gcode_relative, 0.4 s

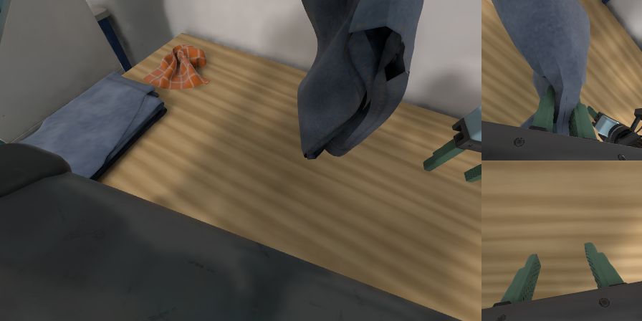R 492 -282 952, 0 0 -100, 1 -100 0, 59. L 535 -31 1199, 25 -9 -96, 31 -93 17, 17. Base. Head 20 58. Camera 187 24 1273, 50 18 -85, 34 -94 0

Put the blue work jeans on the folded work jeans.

T2 G91 G1 X0.0 Y0.0 Z0.0 A0.0 B0.0 C0.0 S9.8
M100 (base) -16.0 63.9 4.8
